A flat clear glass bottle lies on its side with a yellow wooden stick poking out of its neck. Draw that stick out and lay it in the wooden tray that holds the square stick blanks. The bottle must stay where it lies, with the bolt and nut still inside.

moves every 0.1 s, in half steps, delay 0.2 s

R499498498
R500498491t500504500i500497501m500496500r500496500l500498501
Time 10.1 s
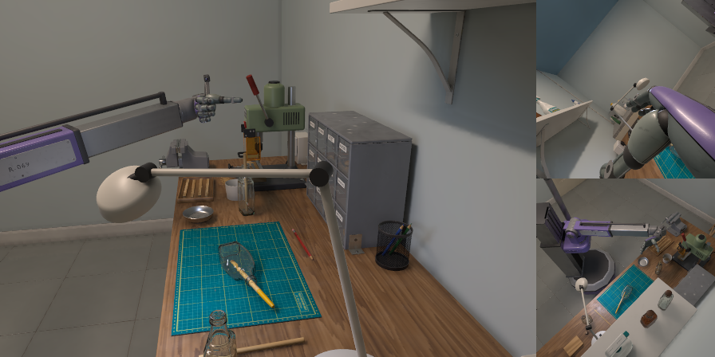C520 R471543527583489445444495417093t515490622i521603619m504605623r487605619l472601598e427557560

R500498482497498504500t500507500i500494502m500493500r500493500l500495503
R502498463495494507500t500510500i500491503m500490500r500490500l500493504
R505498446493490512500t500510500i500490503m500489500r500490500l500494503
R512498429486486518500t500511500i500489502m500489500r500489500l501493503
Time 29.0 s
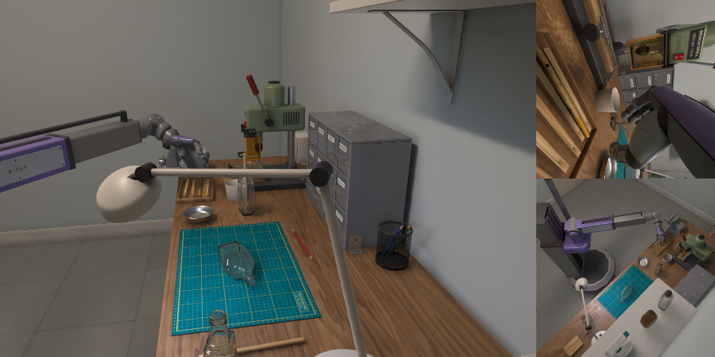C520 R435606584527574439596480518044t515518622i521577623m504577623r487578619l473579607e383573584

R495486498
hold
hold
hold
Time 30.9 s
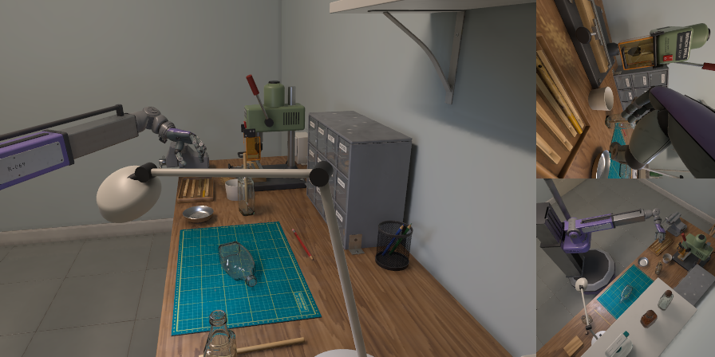C520 R434603584527574438596480518044t515518622i521577623m504577623r487578619l473579607e382570584

done
